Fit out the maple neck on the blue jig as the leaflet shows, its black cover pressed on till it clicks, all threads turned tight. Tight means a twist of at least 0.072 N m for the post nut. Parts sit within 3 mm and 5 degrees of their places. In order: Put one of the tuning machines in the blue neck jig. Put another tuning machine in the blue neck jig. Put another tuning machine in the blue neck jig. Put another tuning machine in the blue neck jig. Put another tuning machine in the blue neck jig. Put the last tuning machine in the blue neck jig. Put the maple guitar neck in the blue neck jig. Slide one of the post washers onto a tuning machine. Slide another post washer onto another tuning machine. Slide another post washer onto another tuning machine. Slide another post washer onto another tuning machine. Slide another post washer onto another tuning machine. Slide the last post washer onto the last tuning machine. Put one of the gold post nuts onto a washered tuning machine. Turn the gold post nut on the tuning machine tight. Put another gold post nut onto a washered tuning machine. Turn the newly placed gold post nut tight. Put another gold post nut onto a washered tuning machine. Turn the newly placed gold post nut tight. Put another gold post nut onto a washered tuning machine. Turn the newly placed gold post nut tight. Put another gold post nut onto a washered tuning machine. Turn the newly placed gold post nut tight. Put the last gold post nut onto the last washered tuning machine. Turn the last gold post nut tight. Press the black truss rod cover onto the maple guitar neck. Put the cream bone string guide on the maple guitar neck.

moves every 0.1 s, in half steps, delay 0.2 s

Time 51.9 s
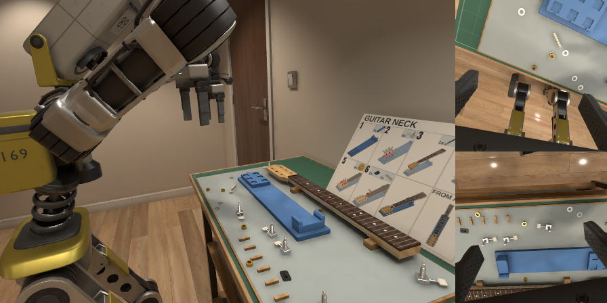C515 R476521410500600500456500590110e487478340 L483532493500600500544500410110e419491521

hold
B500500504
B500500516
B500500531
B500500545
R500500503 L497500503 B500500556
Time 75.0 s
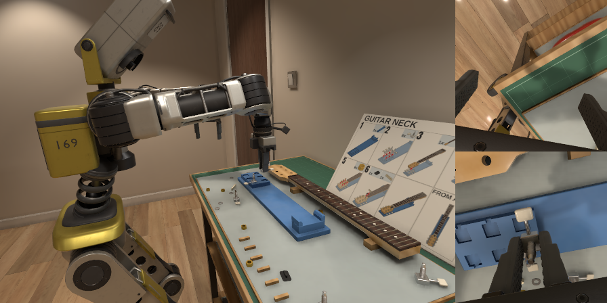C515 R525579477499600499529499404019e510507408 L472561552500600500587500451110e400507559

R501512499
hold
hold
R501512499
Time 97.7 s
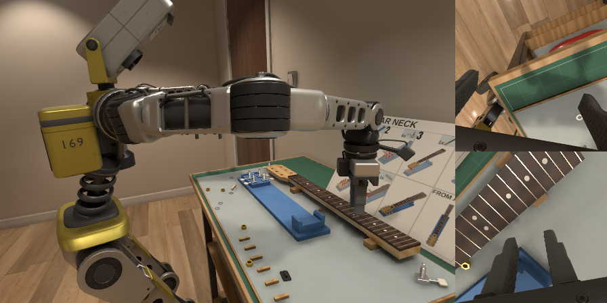C515 R568576384500600500476500403029e508509346 L472561552500600500593500464110e399506556

R551508411500512500500
R548516422499508499500
R537530438499506499500
R525534460499506499500
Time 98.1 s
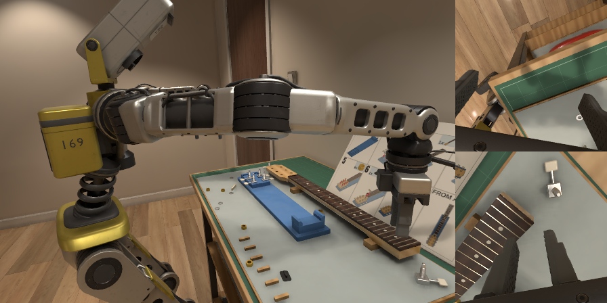C515 R579577363500600501466500406029e509510349 L472561552500600500593500464110e399506556

R515532475
R506518489500502500500 L500500500
R503506497
hold
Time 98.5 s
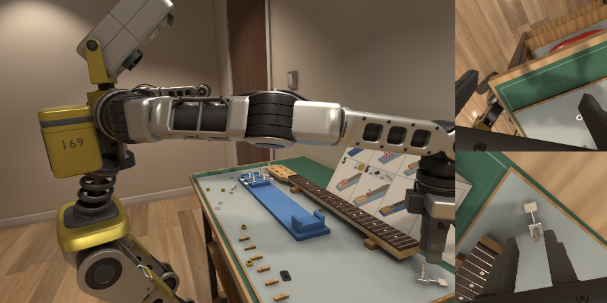C515 R585584353500600500463500407029e514516357 L472561552500600500593500464110e399506556

hold
R494514503499498499500
R487528504
R487538501500498500500
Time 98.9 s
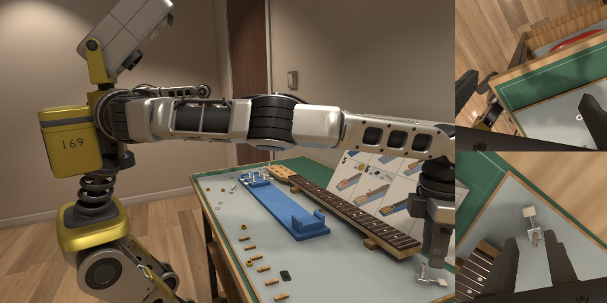C515 R585584352500600500462500407029e514516358 L472561552500600500593500464110e399506556

R490540501500496500500
R493534501
R497522500
R500512500
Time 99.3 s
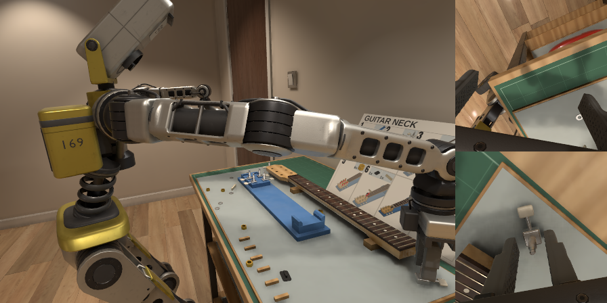C515 R582592353500600500465500407029e513518355 L472561552500600500593500464110e399506556

hold
hold
hold
R500500500500500500471
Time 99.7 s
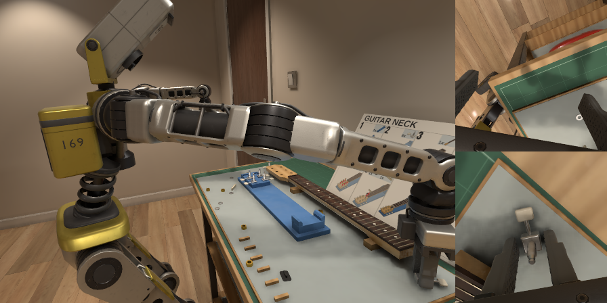C515 R582595353500600500465500406029e513520355 L472561552500600500593500464110e399506556

hold
hold
hold
R500490500
R500470500
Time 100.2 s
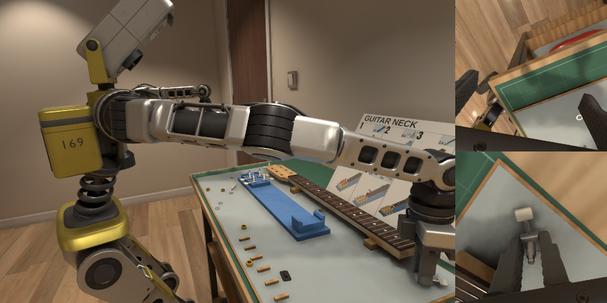C515 R582595353500600500465500406019e513520355 L472561552500600500593500464110e399506556

R499448501
R498430504
R489430524
R476444556500498500500
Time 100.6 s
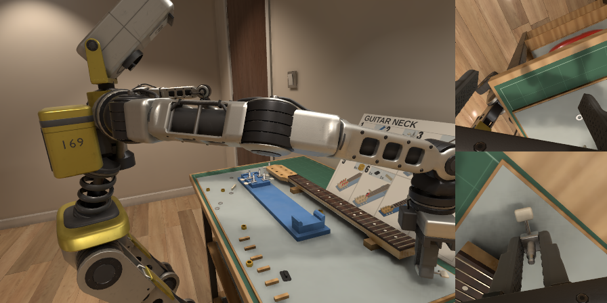C515 R582589353500600500465500406019e512516353 L472561552500600500593500464110e399506556

R465466580500494500500
R459486591501492501500
R459498594501490501500
R459500596500490500500e504488507
